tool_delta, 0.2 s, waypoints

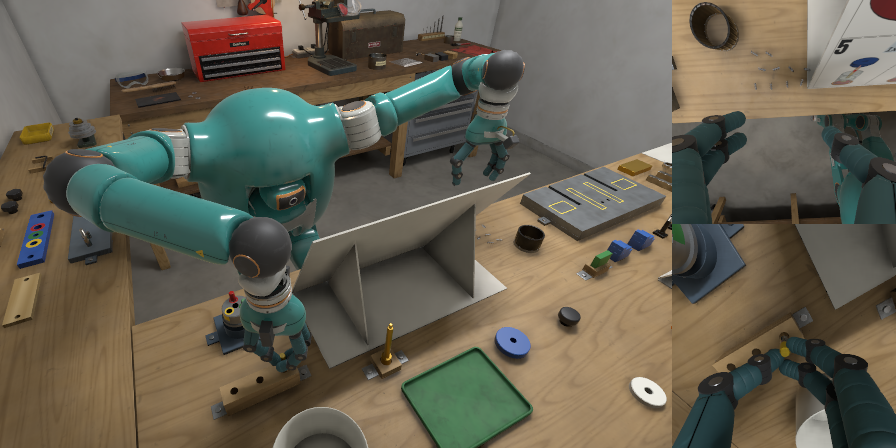R -92 524 323, 0 100 0, 100 0 -5, 0, tips 0 -9 144, 12 10 147, -12 2 144. L 316 444 739, -1 100 1, -94 -1 -33, 74, tips 0 46 145, 12 -45 146, -12 -45 146. Base. Camera 603, -1 62 78, 100 1 0

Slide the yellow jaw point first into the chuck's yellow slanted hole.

R501500464t500508497i500488496m500497499 L500500500500500500501t500500500i500500500m500500500 B500500500
